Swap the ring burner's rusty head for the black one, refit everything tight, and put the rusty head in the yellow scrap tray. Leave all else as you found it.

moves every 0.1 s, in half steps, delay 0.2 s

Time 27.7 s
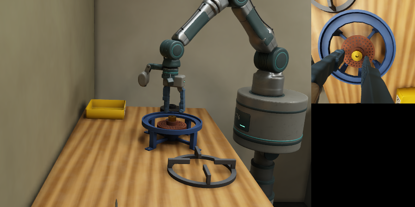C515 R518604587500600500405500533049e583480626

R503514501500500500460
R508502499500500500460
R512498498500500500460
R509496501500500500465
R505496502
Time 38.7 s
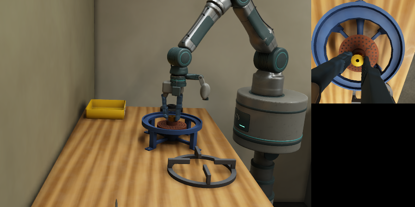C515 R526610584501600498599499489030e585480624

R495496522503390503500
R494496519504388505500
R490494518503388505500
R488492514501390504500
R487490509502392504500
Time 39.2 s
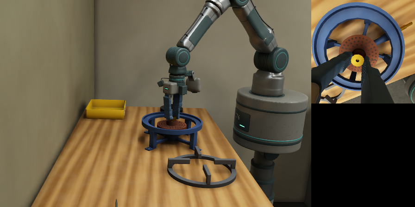C515 R525610588501600499561500579030e584480625

R487490507501398504500
R490488505500422502500
R494488503500452502500
R497488503500478502500
R499488504499492502500
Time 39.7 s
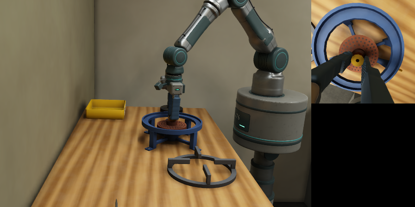C515 R522610589501600501476500597030e583481626

hold
hold
R501488503499498502516
hold
hold
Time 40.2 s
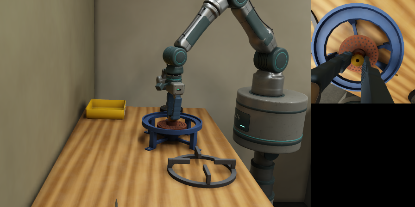C515 R522610589501600501467499594030e583481626

R501492503
hold
hold
R501500504498508499500
R501504509498520499500
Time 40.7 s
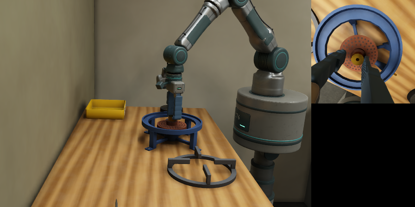C515 R522609589500600501466499594046e583480626

R504504512500546500500
R512502508500576500500
R520498501500598500500
R520496498498608500500
R519496494498610500500
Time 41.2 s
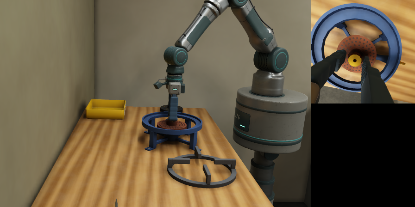C515 R523610590500600500508500600046e583480626

R516498491500610500500
R514498488499610498500
R511498486499610499500
R508496484498610499500
R505496482498608499500
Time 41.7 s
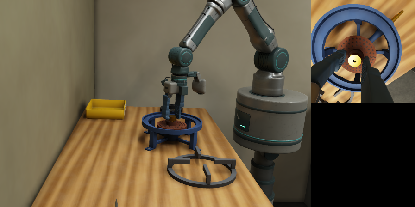C515 R527610588500600500589500545046e585479625

R501498484498608500500
R495498484498610500500
R492498485498610500500
R490496487497610499500
R488496491499610498500
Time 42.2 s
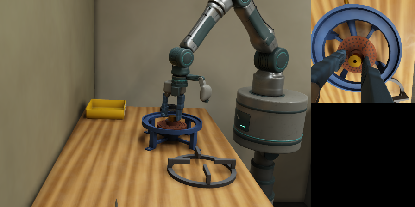C515 R527610583500600500586500448046e585480623

R486498495500610500500
R483498497499610502500
R483496501497610501500
R483496504498608500500
R485498510498608500500
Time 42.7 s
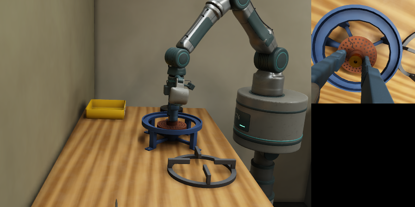C515 R523610580500600500500500400046e583483621

R485498513498610501500
R488496516500610500500
R490496516500610500500
R494496518500610500500
R497496521500608500500
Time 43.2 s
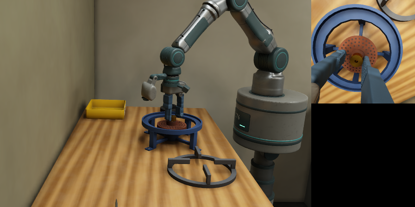C515 R518610583501600500415501447046e581484622

R500498523500606500500
R503498518500588502500
R504496512500560502500
R506496505500532500460
R511498500500512500460
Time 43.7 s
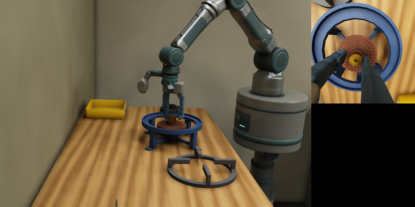C515 R518610587500600500406500534046e580483625

R511498499500502500460
R506498499500500500468
hold
hold
hold
hold
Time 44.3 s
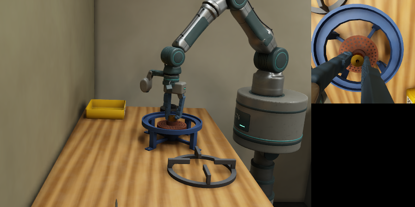C515 R519610587500600500410500543030e581482625

R503496501500486500500
R501496497500466500500
R501496493500436500500
R503496490500410500500
R506496489500394500500
R508496488502390500500
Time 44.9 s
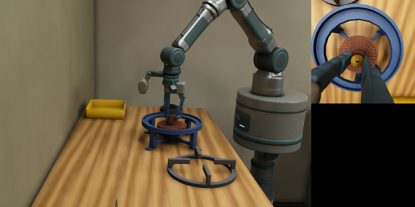C515 R518610586500600500401500511030e581483624

R512496488502388500500
R514496491500388500500
R517496492501388498500
R518496496501390499500
R521496499502390499500
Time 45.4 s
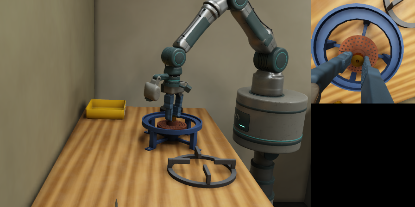C515 R520610582500600500438500422030e582483622

R522496502502390499500
R521496506502388500500
R522496509502388500500
R519496513502390500500
R517496515504390500500
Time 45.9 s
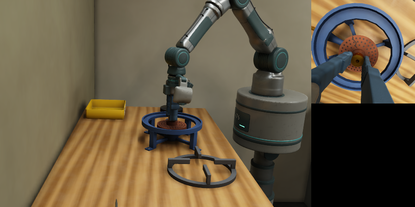C515 R523610582500600499534499406030e583482622

R515496516504390501500
R512496519504390502500
R509496520505390501500
R505496522505388503500
R502496522504388504500
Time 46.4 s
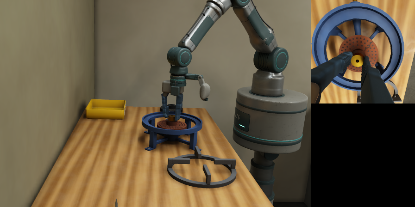C515 R526610584501600498598499479030e585480624

R498496520504390504500
R496496520503390503500
R493494517503388504500
R490494515502388504500
R489492511501388504500
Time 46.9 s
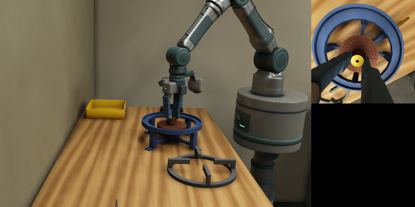C515 R525609588501600500569499572030e584479625

R488490508500390504500
R489490505499398504500
R492488502500424502500
R496488502500452502500
R500488502500476502500
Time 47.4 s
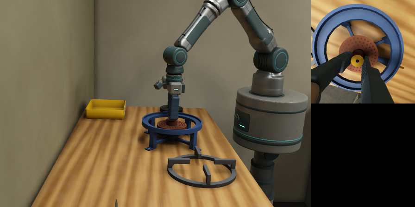C515 R522609589501600501481500598030e583480626

hold
R501488503
hold
R501488503497498501516
hold
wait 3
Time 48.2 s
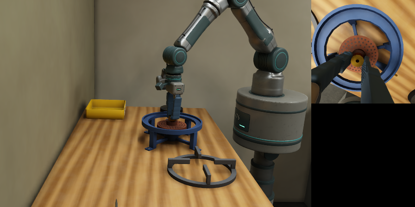C515 R521609589500600501466499594030e583480626

hold
hold
hold
R499500502500502500500
R502504507500514500500
R504504512500530500500
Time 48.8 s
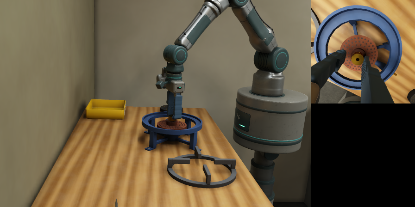C515 R521608589500600500466500594046e583480626

R509502511500560500500
R515500506498590500500
R520498498498606500500
R520496494500610500500
R519496492500610500500
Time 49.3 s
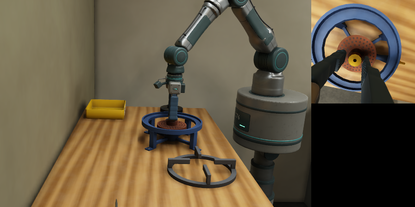C515 R523609590500600500509500600046e583480626

R515498490499610498500
R513498487499610498500
R510498485498610499500
R506498483498610499500
R502496484498610499500
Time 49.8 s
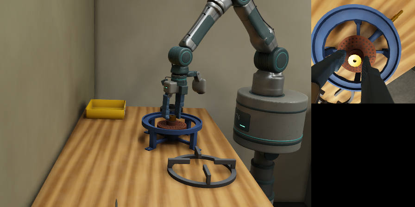C515 R527609588500600500589500545046e585479625

R497496484498610500500
R494496485498610500500
R491498486500610500500
R488498489500610500500
R487498493497610500500
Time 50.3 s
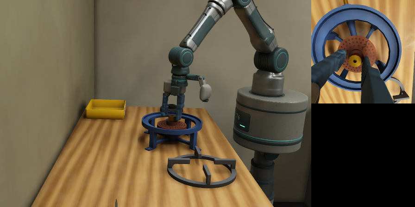C515 R527609583500600500585500447046e585480622

R485496497497612501500
R482496501498612499500
R481496503500610500500
R484498506500610502500
R486498511498610502500
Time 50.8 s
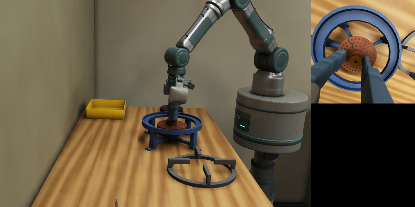C515 R522609580501600500498500400046e583483621

R487498515498608501500
R489496515498600501500
R494496513500574500500
R499496509500546500460
R506498507500522500460
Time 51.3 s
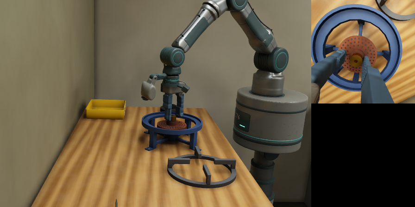C515 R518609583500600500415500447046e581484622

R510498506500506500460
R509496505500500500460
R505496504500498500490
R505496504500498500490
R505496504500500500490
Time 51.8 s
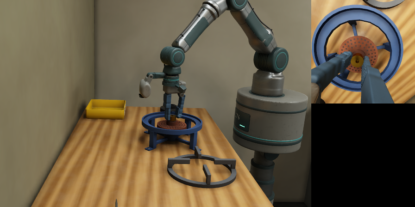C515 R519609584500600500406500467030e581483623

hold
hold
R505496504500498500500
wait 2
R506496502500486500500
R506496500500468500500
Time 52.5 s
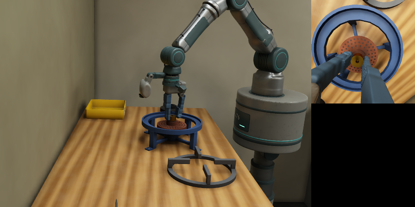C515 R519609584500600500406500466030e581483623

R510496497500436500500
R512496494500408500500
R515496495502394501500
R517496497501390501500
R519496499502388499500
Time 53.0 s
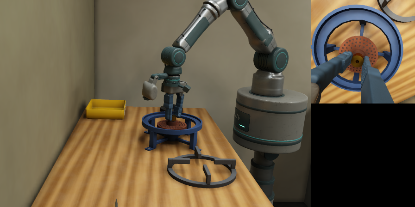C515 R519609583500600500428500430030e582483623

R519496503502386499500
R520496506502388500500
R518496508502388500500
R518496512504388501500
R516496514504388502500
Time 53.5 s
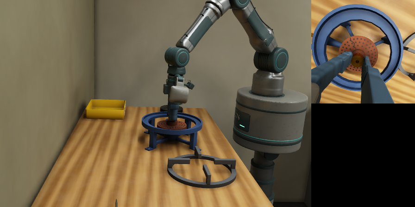C515 R523609581500600499522499402030e584481622

R513496517504388501500
R511496517504388502500
R507496519504388502500
R505496520503388503500
R502496518504388503500
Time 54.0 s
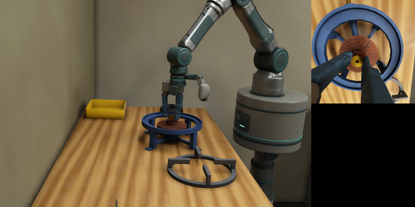C515 R526609584501600499595499468030e585480624

R499496518504388504500
R496496515503388505500
R494496515501388503500
R493494512500388503500
R490492510501388504500
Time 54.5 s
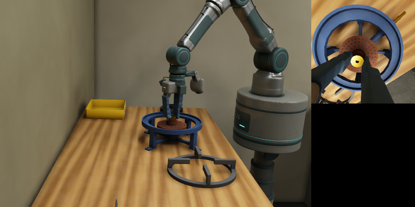C515 R525609588501600500577499564030e584479625

R490490507500388504500
R491490505499394502500
R494488502500422502500
R498488502500452502500
R501488502498476501500
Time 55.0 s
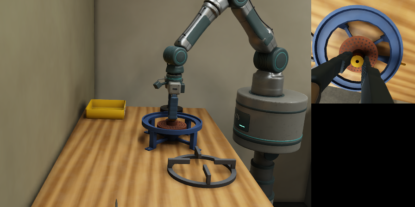C515 R522609589501600501488500599030e583480626

hold
hold
R503488503498498499516
hold
hold
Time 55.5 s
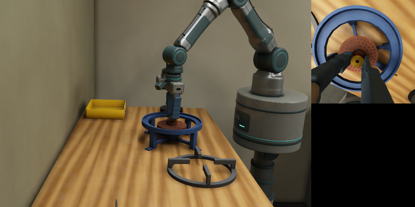C515 R521609589500600501467499594030e583480626

hold
R499502502500500500500
R500504506500512500500
R503504510500530500500
R510502509500562500500
